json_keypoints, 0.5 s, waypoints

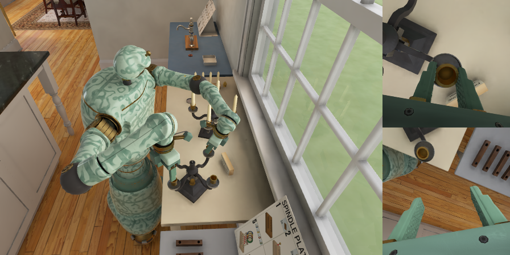R 414 -342 338, 0 0 -100, 83 -56 0, 69. L 503 -53 180, -35 3 -94, 17 99 -3, 28. Base. Camera 655 -817 1023, -22 70 -68, 95 30 0
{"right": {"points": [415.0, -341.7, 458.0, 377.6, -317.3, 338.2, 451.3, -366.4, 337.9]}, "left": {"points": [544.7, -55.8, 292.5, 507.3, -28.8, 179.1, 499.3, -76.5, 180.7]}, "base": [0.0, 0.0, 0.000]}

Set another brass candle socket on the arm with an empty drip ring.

{"left": {"points": [545.4, -55.0, 288.6, 505.1, -42.7, 175.8, 501.8, -62.4, 176.6]}}
